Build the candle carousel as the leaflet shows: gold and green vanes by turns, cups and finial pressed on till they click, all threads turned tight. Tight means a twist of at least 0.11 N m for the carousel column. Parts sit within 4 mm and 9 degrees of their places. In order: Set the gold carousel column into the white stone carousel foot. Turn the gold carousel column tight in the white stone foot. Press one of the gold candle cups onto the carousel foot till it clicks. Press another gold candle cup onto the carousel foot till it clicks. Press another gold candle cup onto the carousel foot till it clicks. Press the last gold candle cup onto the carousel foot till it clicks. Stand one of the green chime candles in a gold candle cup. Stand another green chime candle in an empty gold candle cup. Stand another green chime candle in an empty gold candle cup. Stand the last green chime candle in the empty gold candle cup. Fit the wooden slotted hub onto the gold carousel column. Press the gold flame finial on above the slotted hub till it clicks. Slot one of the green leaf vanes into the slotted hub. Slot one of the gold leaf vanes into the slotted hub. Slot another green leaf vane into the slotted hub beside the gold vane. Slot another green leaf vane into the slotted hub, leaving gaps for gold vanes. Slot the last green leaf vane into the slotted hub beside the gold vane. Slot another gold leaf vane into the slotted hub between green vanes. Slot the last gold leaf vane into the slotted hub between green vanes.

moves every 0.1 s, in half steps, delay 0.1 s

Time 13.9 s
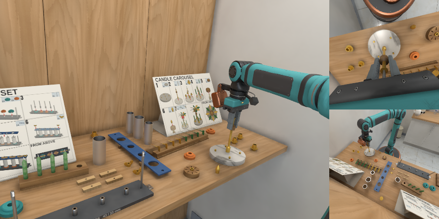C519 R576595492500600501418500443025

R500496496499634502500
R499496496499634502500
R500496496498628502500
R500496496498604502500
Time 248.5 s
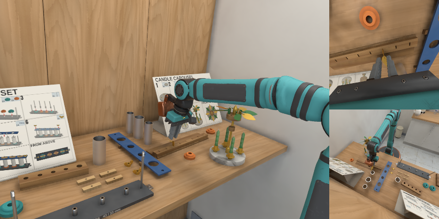C519 R517615500484597516428500431016

R500522500
R500522497
R500514497
R500506497500498500500
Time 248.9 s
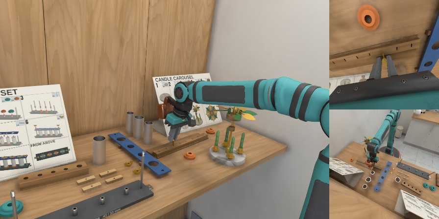C519 R517618500484597516428500431016

hold
R501498499
hold
R501498499500500500484
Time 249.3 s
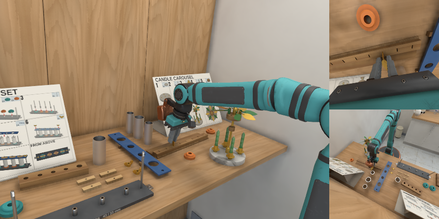C519 R517619500484597516429500430016

hold
hold
hold
hold
hold
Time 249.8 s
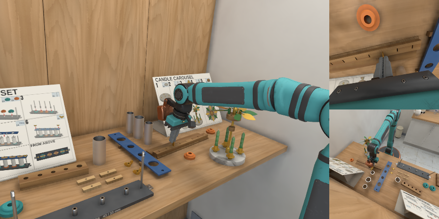C519 R517619500484597516429500430001

R501476499
R501452499
R503414497
R508390491500494500500
R525380471501472501500
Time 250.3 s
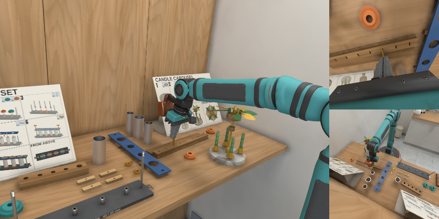C519 R517613500484598516429500430001

R544390448501448501500
R564410425501426504500
R577424413501412504500
R588434417500406504500
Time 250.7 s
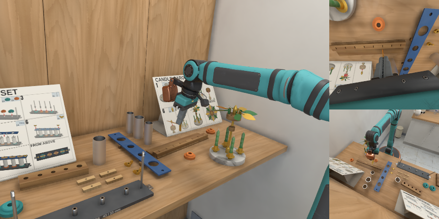C519 R523594492480597512448500414001

R597434426502404504500
R605434449501406502500
R613432471498408502500
R618434501498416502500
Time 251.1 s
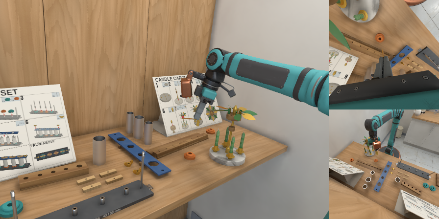C519 R539582479474597500503501400001

R620436524497422504500
R618440538497428503500
R612448542497434503500
R587478533497452501500
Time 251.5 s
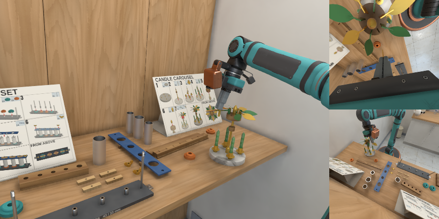C519 R559571481475596487550501413001

R555510522498472499500
R526522509500488497500
hold
R503504500
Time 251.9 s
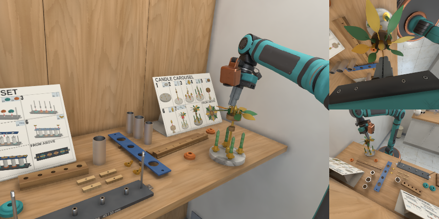C519 R571570486478595480568501427001

hold
hold
hold
hold
